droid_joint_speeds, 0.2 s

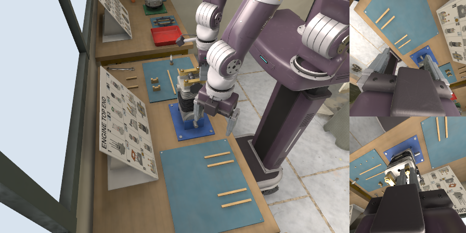R joints -36 18 33 97 1 32 -130, 356 32 271, 0 1 -100, 24 97 1, 12. L joints 13 14 32 103 0 31 31, 398 269 282, 0 0 -100, 70 -72 0, 94. Torso joints 824. Base. Camera 587 657 787, -12 -65 -75, -98 21 -2

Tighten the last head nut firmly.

[-0.01, 0.03, -0.02, -0.03, -0.04, 0.05, 2.04, 0.91, 0.00, 0.01, 0.00, -0.01, 0.00, 0.00, 0.00, 0.00, 0.000, 0.000, 0.000, 0.00]
